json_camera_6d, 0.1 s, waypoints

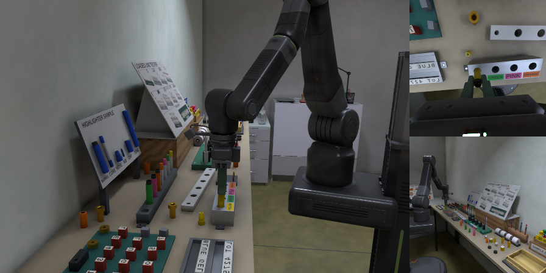R 46 136 904, 0 97 23, 12 -23 97, 17. Base. Camera 437, 0 -97 -23
{"arm": {"position": [0.046, 0.136, 0.904], "rotation": [-0.992, -0.033, 0.120, 0.125, -0.230, 0.965], "gripper": 0.017}, "base": [0.000, 0.000, 0.000]}

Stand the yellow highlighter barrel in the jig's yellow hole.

{"arm": {"position": [0.046, 0.150, 0.907], "rotation": [-0.992, -0.034, 0.120, 0.125, -0.230, 0.965], "gripper": 0.033}, "base": [0.000, 0.000, 0.000]}
